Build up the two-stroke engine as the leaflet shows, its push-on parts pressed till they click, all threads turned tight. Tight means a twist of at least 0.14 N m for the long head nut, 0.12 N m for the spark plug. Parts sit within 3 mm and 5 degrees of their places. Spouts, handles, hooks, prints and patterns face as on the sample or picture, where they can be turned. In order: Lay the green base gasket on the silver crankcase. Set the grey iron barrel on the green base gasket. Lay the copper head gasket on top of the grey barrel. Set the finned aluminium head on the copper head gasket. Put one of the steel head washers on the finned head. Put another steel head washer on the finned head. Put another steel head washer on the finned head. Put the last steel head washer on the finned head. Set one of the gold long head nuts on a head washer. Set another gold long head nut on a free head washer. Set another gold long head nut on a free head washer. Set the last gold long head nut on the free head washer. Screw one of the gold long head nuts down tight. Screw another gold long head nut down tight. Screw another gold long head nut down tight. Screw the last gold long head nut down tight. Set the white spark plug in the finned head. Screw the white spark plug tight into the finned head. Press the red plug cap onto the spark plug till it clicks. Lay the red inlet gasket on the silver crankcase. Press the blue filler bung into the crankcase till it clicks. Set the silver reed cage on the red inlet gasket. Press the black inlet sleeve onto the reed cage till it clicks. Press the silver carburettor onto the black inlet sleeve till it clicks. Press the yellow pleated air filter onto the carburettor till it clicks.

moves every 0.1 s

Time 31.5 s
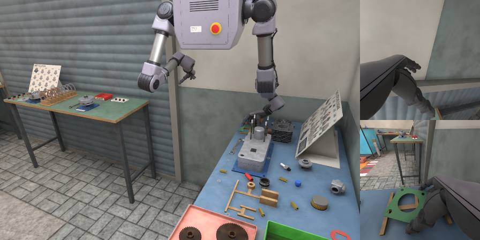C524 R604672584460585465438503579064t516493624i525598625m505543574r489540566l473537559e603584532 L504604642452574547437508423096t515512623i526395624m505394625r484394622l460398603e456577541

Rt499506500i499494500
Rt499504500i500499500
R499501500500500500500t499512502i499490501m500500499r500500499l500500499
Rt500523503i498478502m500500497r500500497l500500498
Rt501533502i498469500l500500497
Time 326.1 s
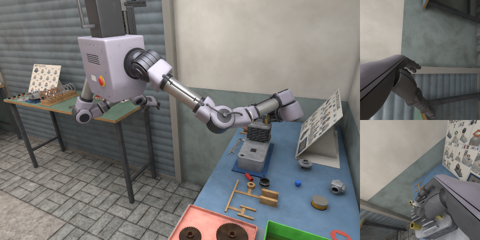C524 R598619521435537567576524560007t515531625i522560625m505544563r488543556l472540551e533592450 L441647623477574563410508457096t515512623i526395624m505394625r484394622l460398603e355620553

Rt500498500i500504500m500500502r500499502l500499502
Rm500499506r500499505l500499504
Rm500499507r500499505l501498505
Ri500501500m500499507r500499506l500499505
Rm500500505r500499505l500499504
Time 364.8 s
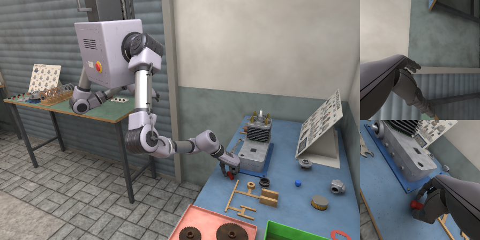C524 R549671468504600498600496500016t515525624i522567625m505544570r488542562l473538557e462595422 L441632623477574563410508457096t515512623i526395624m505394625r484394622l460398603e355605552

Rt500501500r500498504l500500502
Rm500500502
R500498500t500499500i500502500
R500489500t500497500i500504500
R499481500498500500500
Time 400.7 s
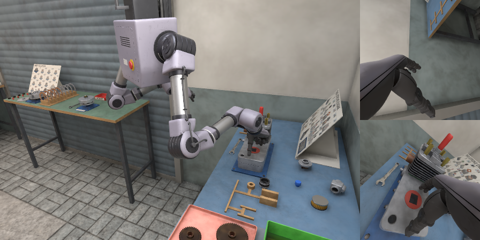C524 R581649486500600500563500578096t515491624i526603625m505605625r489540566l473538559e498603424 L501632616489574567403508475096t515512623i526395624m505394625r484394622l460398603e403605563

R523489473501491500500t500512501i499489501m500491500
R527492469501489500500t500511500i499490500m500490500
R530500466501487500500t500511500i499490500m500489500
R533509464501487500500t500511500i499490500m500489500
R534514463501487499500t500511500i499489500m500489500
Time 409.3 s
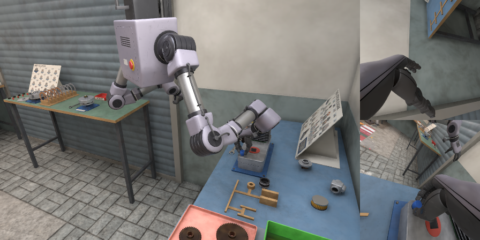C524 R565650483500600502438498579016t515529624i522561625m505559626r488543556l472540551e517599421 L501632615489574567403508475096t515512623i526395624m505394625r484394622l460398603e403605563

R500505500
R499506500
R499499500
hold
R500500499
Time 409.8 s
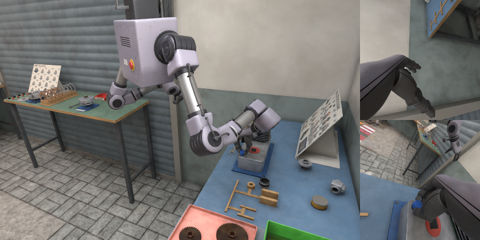C524 R565650484500600502438498579016t515529624i522561625m505559625r488543556l472540551e516599421 L501632615489574567403508475096t515512623i526395624m505394625r484394622l460398603e403605563

hold
hold
hold
Rt502529489i499488496m500484492r500500501
Rt505544478i498480492m500477486l500500501
Rt507550470i498476489m500473483
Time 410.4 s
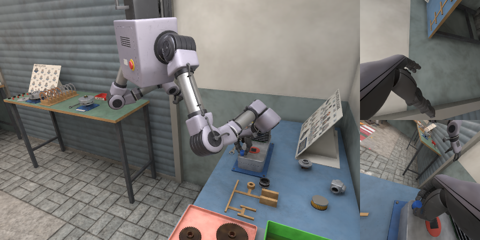C524 R565650483500600502438498579015t514530624i522561625m505559625r488543556l472540551e516599421 L501632615489574567403508475096t515512623i526395624m505394625r484394622l460398603e403605563

Rt507550470i498475489m500472482
Ri498475488r500500499l500500499
Rm500471481
hold
R500501500
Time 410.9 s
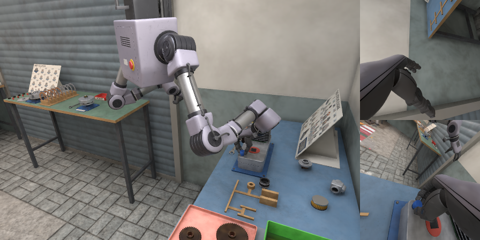C524 R565650483500600502438498579014t513531624i522561625m505559626r488543556l472540551e516599421 L501632615489574567403508475096t515512623i526395624m505394625r484394622l460398603e403605563

R500504500
R500506501
hold
R499504500
hold
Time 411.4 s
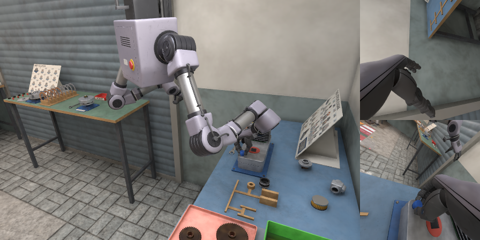C524 R565651484500600502438498579014t512531624i522561625m505559626r488543556l472540551e516599422 L501632615489574567403508475096t515512623i526395624m505394625r484394622l460398603e403605563

hold
R499505500t510549470
R499506500
R499506500
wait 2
R499507499
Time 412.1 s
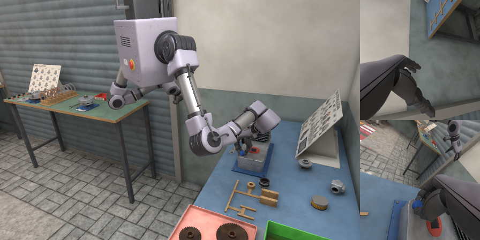C524 R565651484500600502438498579014t513531624i522561625m505559626r488543556l472540551e516600422 L501632615489574567403508475096t515512623i526395624m505394625r484394622l460398603e403605563

R499509499
Rt509549469i498474488m500473483
hold
hold
R498510499
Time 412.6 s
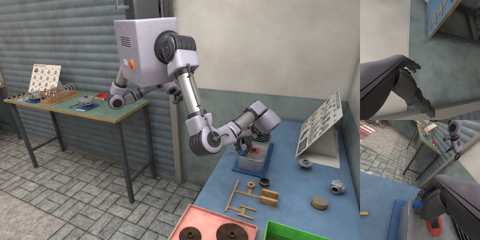C524 R566652484500600503438498579014t513531623i522561625m505559626r488543556l472540551e516600422 L501632615489574567403508475096t515512623i526395624m505394625r484394622l460398603e403605563

R498511499
hold
hold
R498512499
R497514499
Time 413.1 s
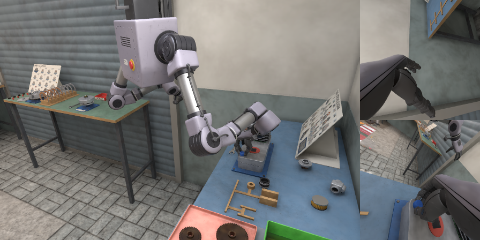C524 R565653484500600503438498579014t513531623i522561625m505559625r488543556l472540551e515600423 L501633615489574567403508475096t515512623i526395624m505394625r484394622l460398603e403605563

hold
hold
hold
R499505500
R499500500
R500499500
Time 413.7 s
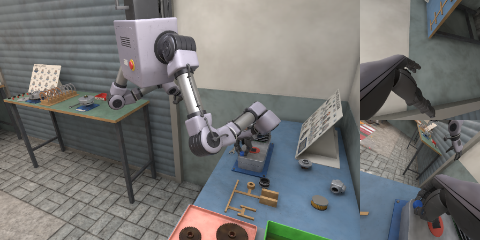C524 R565652483500600502438498579014t512531623i522561625m505559626r488543556l472540551e516600422 L501633615489574567403508475096t515512623i526395624m505394625r484394622l460398603e403606563

hold
hold
hold
R500499500
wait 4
Rt505528489i499486495m500485493
R500498500t500501500i500499500m500499500
Rt500499500i500501500m500501500
hold
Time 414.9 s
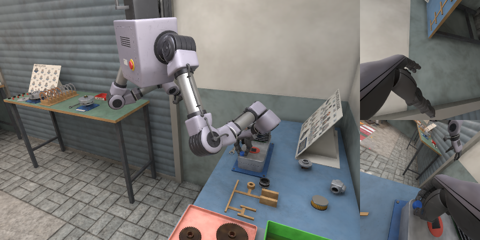C524 R565652484499600502438498579017t513529624i522562625m505560626r488543556l472540551e516600422 L501632615489574567403508475096t515512623i526395624m505394625r484394622l460398603e403605563

Rt500501499i500501499m500500499
Rt500500499m500500499
Rt500496499i500504500m500504499r500500501
Rt501493500i501509500m500510499r500498505l500499504
Rt502494501m500510499r500499505l501498506
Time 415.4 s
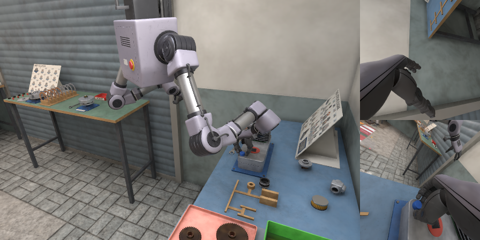C524 R565652483500600502438498579030t513524623i523569625m505568625r488541558l472539553e516599422 L501632615489574567403508475096t515512623i526395624m505394625r484394622l460398603e403605563

Rt502499501i500503500m500504500r500499505l501498507
R500494500t501498500i500503500m500503500r500499506
R502483500500501500500t501495500i501506500m500505500l500500503
R508479498500506500500t501491500i501509500m500509500
R516483498500511500500t500490500i501511500m500510500l500500501
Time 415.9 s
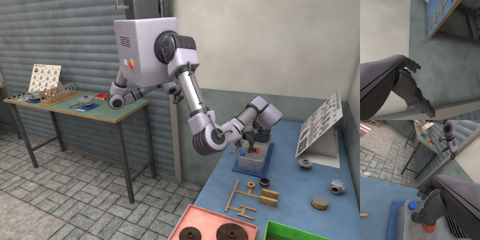C524 R568645483500600502443498582047t515516624i523579625m505578625r489540565l473538559e519595418 L501632615489574567403508475096t515512623i526395624m505394625r484394622l460398603e403605564

R521489498500515500500t500489500i501511500m500511500r500500501
R525494498500517500500t500489500i501511500m500511500
R526498497500517500500t500491500m500508500
R526501497501518500500i500503500
R526503498501518500500
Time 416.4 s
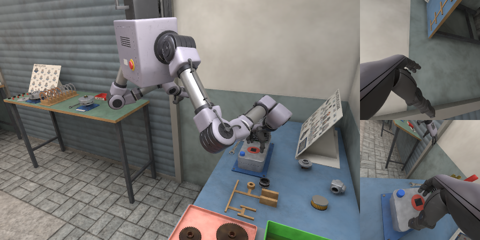C524 R581643482500600503473497596073t515503624i525591625m505590625r489540566l473538559e524590413 L501632615489574567403508476096t515512623i526395624m505394625r484394622l460398603e403605564

R526504497500518500500
R526504498500518500500
R526504498500518500500
R525504497499518499500
R525504497499518499500
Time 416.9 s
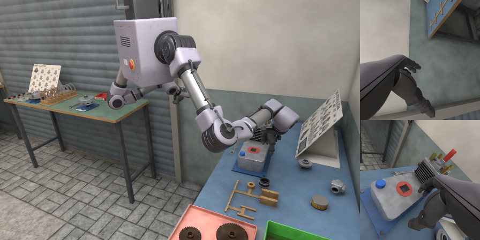C524 R596645480500600502506498600073t515503624i525591625m505590625r489540566l473538559e526591416 L501632615489574567403508475096t515512623i526395624m505394625r484394622l460398603e403605563

R526505498500518500500
R526506498500517500500
R527506498500518499500
R526507497500518499500
R525508497500518500500
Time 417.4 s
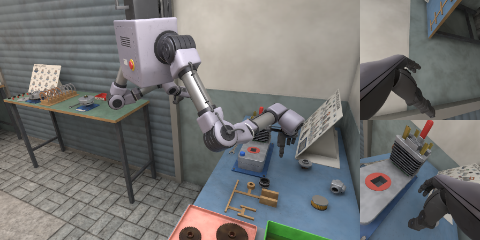C524 R610649479500600502539498592073t515503624i525591625m505590625r489540566l473538559e528595422 L501632615489574567403508475096t515512623i526395624m505394625r484394622l460398603e403605563

R525508498499517500500
R526507498499518499500
R527507498500518499500
R526508497500518500500
R527508497499518500500
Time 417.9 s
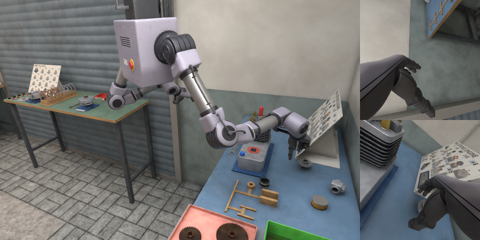C524 R625653478500600502568498573073t515503624i525591625m505590625r489540566l473538559e532600433 L501632615489574567403508475096t515512623i526395624m505394625r484394622l460398603e403605563

R525507498499517500500
R523507499499516499500
R521506498499515499500
R519506498500513500500
R515507499500510500500
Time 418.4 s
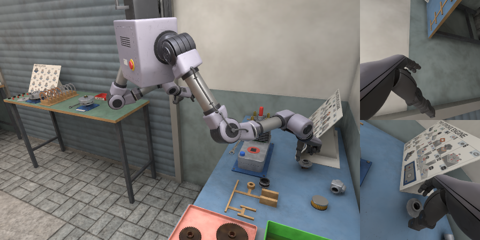C524 R635656477500600502584499554073t515503624i525591625m505590625r489540566l473538559e537602444 L501632615489574567403508475096t515512623i526395624m505394625r484394622l460398603e403605563

R510510499499507499500
R505509500499504499500
R502505500
hold
hold
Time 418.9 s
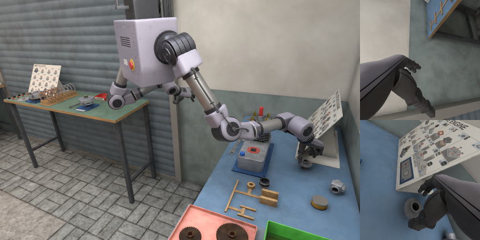C524 R639659477501600501588499548073t515503624i525591625m505590625r489540566l473538559e538602448 L501632615489574567403508475096t515512623i526395624m505394625r484394622l460398603e403605563

hold
R499500500
hold
R500502500
R500509500
R500515500500500499500
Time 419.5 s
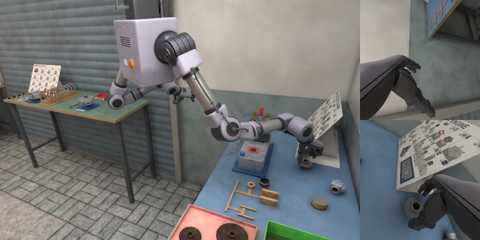C524 R638661477501600501588499548073t515503624i525591625m505590625r489540566l473538559e538602449 L501632615489574567403508475096t515512623i526395624m505394625r484394622l460398603e403605563

R500515500
R499512500
R500506500
hold
hold
Rt500502500i500498500
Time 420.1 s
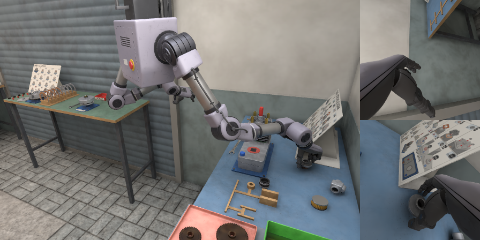C524 R638666477502600501588498548073t515503624i525591625m505590625r489540566l473538559e538603451 L501632615489574567403508475096t515512623i526395624m505394625r484394622l460398603e403605563

Rt500506500i499495500m500496500
Rt500507500i499494500m500495500
Rt500506500i499494500m500495500
Rt500506500i499494500m500495500
Rt500505500i499495500m500495500
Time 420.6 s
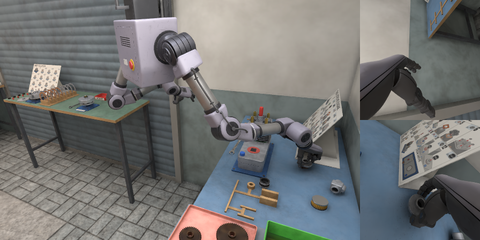C524 R638666477502600501588498548059t515511624i524583625m505585625r489540566l473538559e538603451 L501632615489574567403508475096t515512623i526395624m505394625r484394622l460398603e403605563

Rt500505500i499495500m500495500
Rt500499500i500499500m500495500
Rt501500500m500499500
Rt501512499i500495500m500496499r500500499l500500499
Rt502525496i499489499m500491498r500500497l500500497
Rt502530494i499486498m500487497
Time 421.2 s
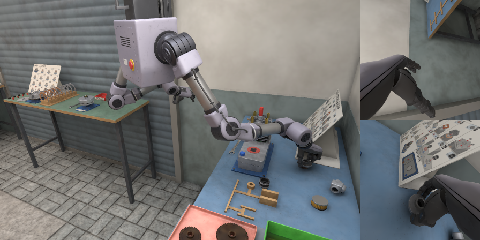C524 R638666477502600501588498548052t515514624i523580625m505581625r489540565l473538558e538603451 L501632615489574567403508475096t515512623i526395624m505394625r484394622l460398603e403605563

Ri499485498r500500497
Rt502529494i499483498m500485497r500500497l500500498
Rl500500498
Rr500500497l500500498
Ri499485497r500501497l500501498
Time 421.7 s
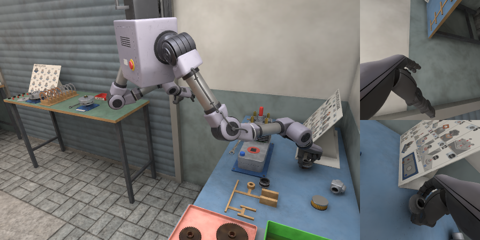C524 R638666477502600501588498548050t514514624i523579626m505580625r489540560l473538554e538603451 L501632615489574567403508475096t515512623i526395624m505394625r484394622l460398603e403605563

hold
R500496500r500501497l500501498
R500488500500499500500
R495482501500496500500
R488480503500492500500t504530493r500501499l500501499
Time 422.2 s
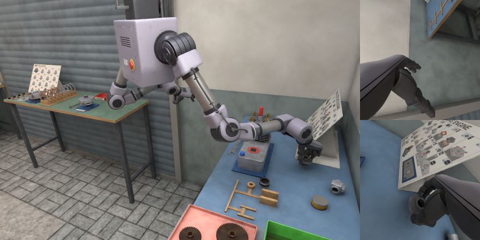C524 R637660477502600501586498551050t514514624i523579625m505580625r488541556l473539552e537603448 L501632615489574567403508475096t515512623i526395624m505394625r484394622l460398603e403605563

R481481505500488501500
R477479507500485501500
R474478508500483500500
R472477508500481500500
R471477508500481501500
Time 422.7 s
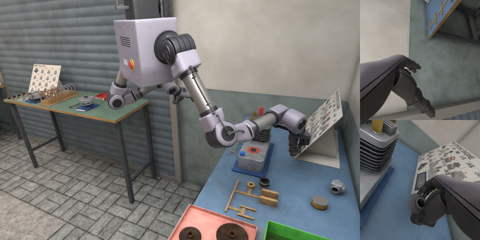C524 R623649481502600500567498575050t515514624i523579625m505580625r488542556l472540551e532601436 L501632615489574567403508475096t515512623i526395624m505394625r484394622l460398603e403605564

R471476508500481501500
R471476508500481501500
R472477508501481501500
R472476508501481501500
R471476508500481501500
